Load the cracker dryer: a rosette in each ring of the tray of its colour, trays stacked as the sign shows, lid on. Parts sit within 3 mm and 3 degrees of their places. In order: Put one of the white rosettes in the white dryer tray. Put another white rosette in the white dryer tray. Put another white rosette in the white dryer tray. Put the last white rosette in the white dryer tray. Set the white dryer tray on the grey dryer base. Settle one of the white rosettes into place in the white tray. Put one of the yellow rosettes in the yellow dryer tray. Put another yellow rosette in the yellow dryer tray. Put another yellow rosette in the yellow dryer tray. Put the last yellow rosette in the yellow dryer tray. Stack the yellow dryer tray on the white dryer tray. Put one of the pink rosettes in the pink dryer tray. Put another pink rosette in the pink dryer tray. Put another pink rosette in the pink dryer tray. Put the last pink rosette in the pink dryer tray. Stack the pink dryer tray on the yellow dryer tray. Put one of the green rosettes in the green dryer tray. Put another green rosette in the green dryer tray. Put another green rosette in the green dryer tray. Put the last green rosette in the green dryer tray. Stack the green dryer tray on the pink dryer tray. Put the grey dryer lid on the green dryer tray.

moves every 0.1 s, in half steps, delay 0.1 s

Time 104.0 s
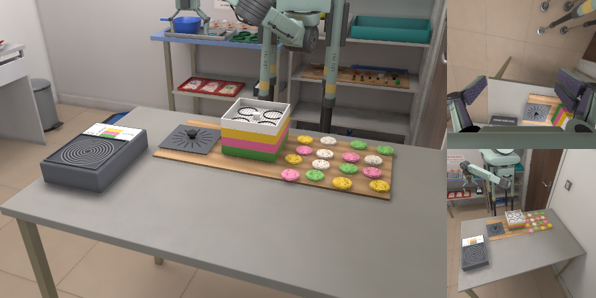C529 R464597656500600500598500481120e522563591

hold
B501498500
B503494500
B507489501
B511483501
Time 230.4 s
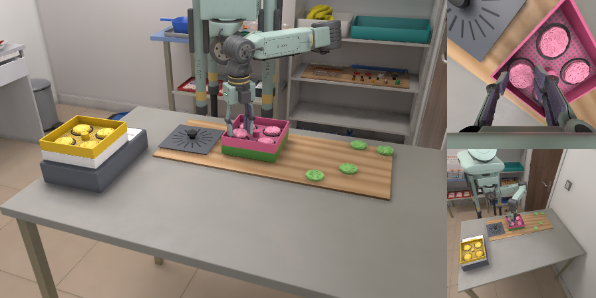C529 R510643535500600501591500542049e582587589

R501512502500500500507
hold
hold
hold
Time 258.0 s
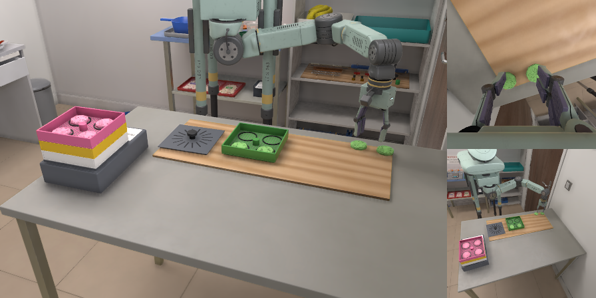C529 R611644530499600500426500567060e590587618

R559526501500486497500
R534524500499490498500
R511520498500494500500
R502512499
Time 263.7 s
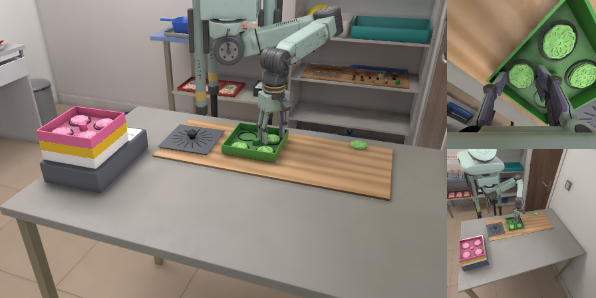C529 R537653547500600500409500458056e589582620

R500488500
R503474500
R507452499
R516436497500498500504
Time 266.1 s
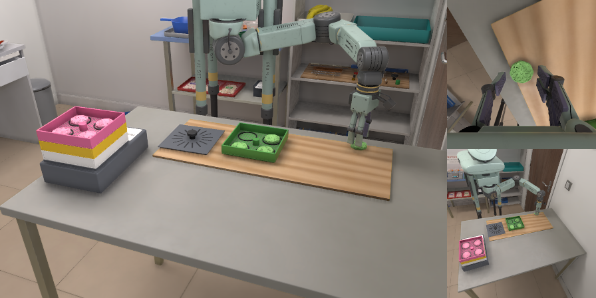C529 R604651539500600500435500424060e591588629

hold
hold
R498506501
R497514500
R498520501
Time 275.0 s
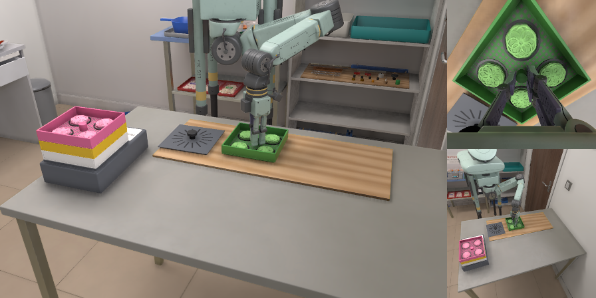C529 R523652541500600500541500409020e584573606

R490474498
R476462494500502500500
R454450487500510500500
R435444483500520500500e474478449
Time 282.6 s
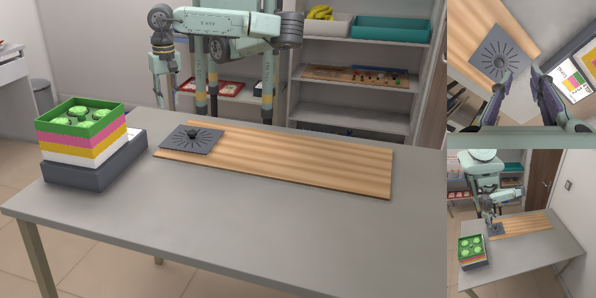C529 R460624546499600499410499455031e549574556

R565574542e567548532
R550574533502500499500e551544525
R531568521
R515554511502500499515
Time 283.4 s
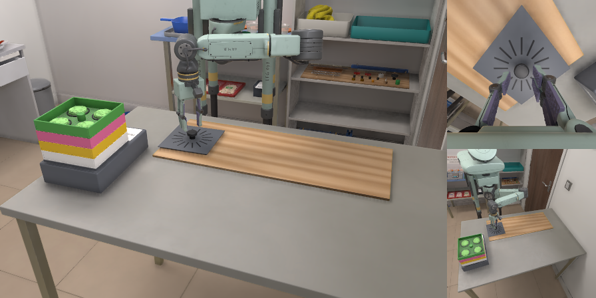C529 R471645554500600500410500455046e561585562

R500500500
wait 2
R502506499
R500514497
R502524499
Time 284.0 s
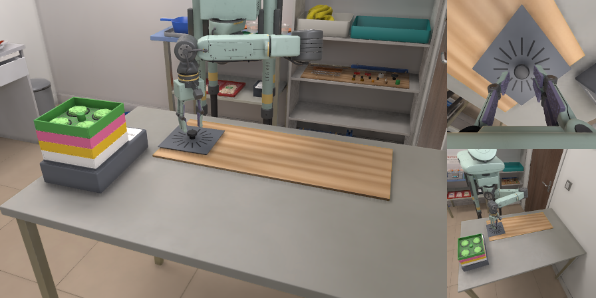C529 R472646554500600500410500455046e562586562

R500528500
R500522500
R500516500
R500510500
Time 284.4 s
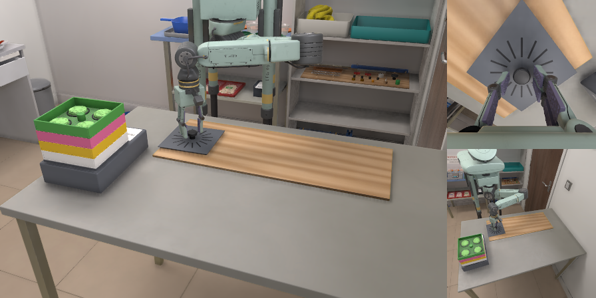C529 R472651554500600500410500455046e562588561

hold
hold
R500500500500500500483
hold
hold
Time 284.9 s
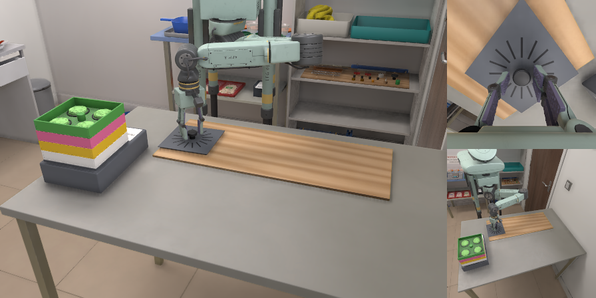C529 R472652554500600500410500455046e562588561

hold
hold
hold
hold
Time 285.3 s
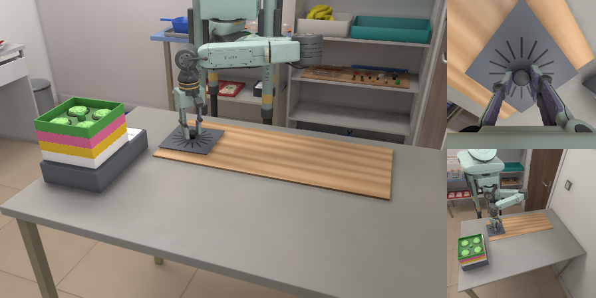C529 R472652554500600500410500455033e562588561

R500494500500500500495
R499486498
R495472497
R490456495
R481434487
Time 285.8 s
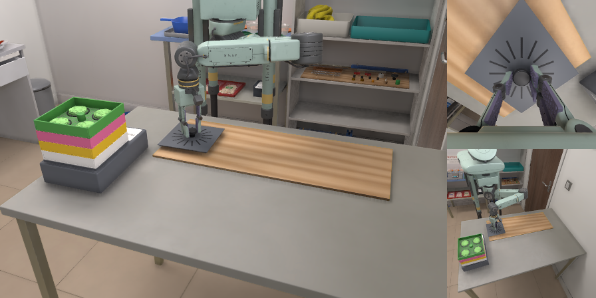C529 R471648553500600500410500455033e561586561

R471416482e468464485
R465406478e460460482
R461400476
R461400476
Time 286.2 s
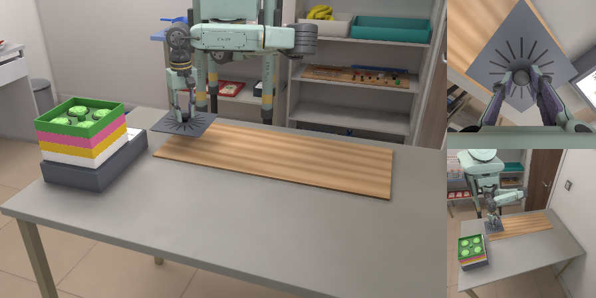C529 R465629549500600500410500455033e553577558

R459402474
R457404471
R448408468
R438416461e425462480
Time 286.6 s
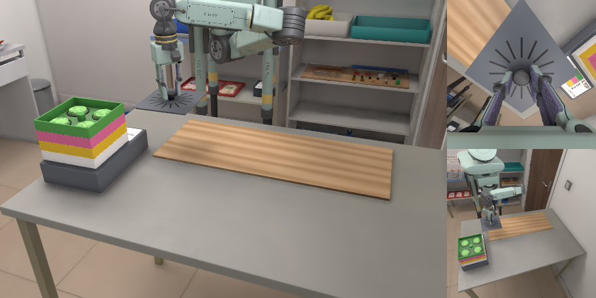C529 R456609543500600501410500455033e541566555

R429430455
R420450450
R413466446
R411482443
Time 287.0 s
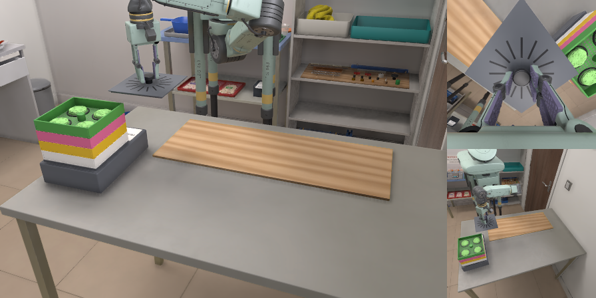C529 R440595534501600501410501456033e521560551

R405494439
R406502441
R405504439
R408508440
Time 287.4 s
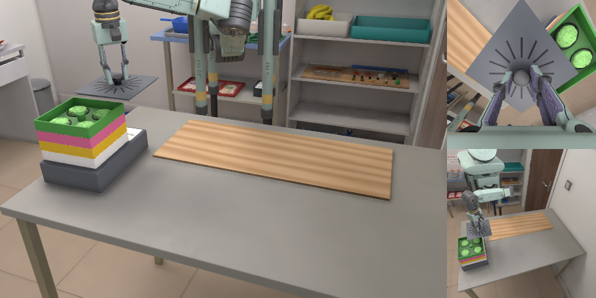C529 R420593522501600501410501456032e498561548

R411514443
R428524454
R447532466
R472530480
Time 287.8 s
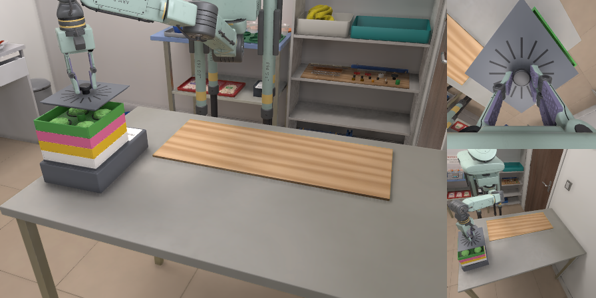C529 R403597511500600501410501456032e478565549

R489524491
R499514496
R502506499
hold
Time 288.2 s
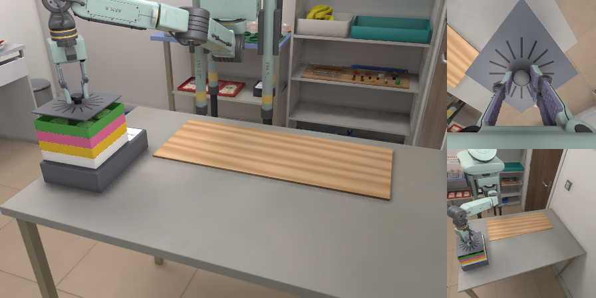C529 R400601509500600500410500455032e477567548

hold
hold
R501504502502500496500
R503508500503500492500
R500510500
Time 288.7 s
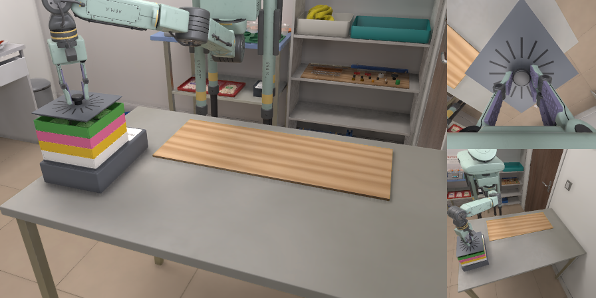C529 R401601509501600501410501455032e477567548

R500510500502500496500
R500508500
R499506498
R495504497
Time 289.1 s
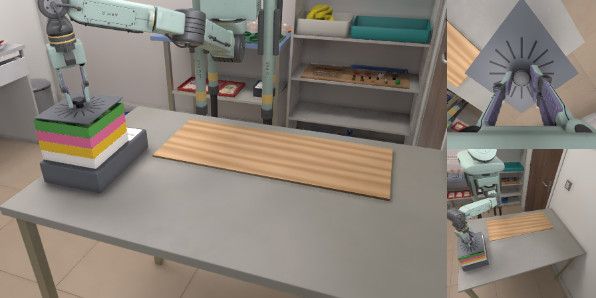C529 R401603509505600502411505455032e474568549

R493502498
R496502498500500503500
R500504500497500505500
R504506502495500507500
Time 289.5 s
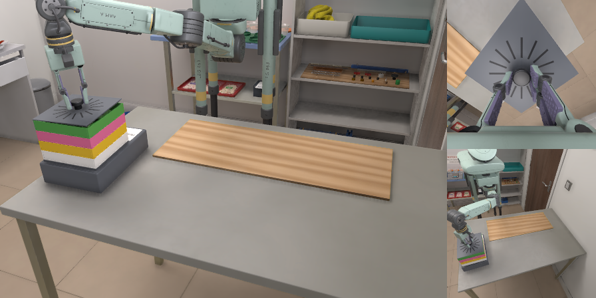C529 R400604509504600502411504455032e475568548

R504504502497500505500
R504504502
hold
hold
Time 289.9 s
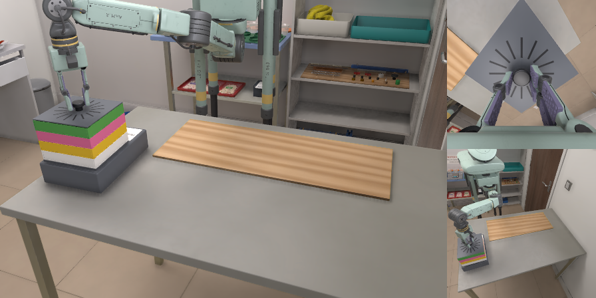C529 R400606509500600500411500455033e479568547

R500500500
hold
hold
R500502500500500500513
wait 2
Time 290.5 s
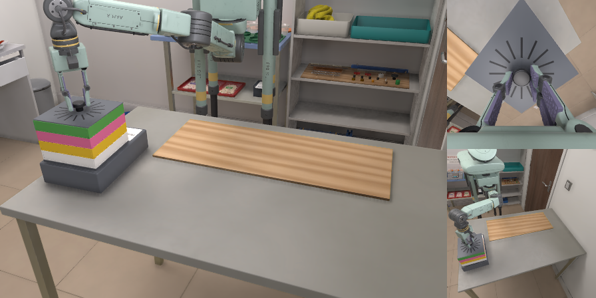C529 R401606509500600500411500455038e479569547

hold
hold
hold
R500494500
R500482500
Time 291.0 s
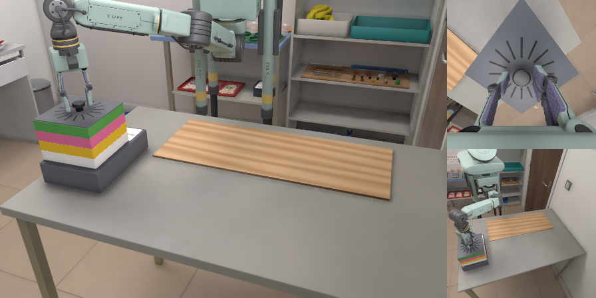C529 R401606509500600500411500455046e479568547

R503464500500500500520
R507446502
R524442506
R547450512
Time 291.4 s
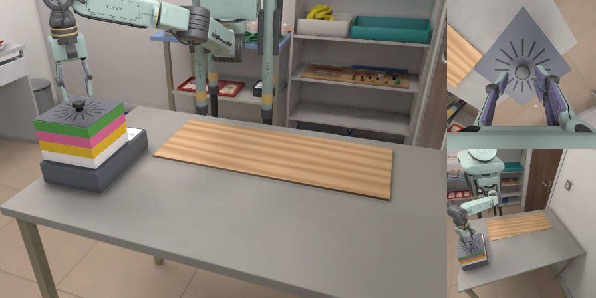C529 R402596510500600500410500455058e478564549

R567464513
R574474515
R568484515
R557488514
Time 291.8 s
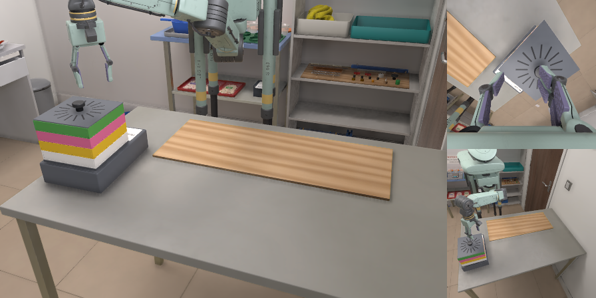C529 R415590512500600499411500455066e490560549

R543492510
R526494506e524502497
R514496504
R506500500
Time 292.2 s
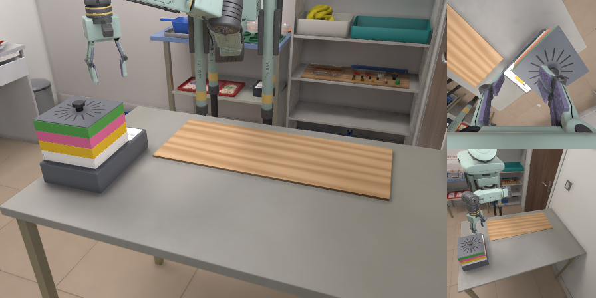C529 R423588514500600499411500455066e500559549

hold
hold
hold
hold
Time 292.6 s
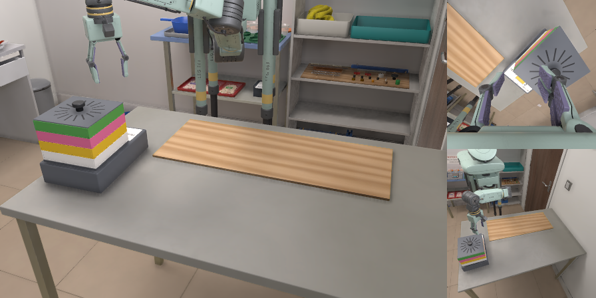C529 R424588514500600500411500455066e501559548

hold
hold
hold
hold
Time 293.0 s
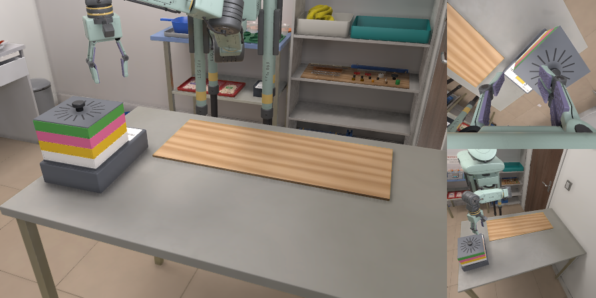C529 R424588514500600500411500455066e501559548

done
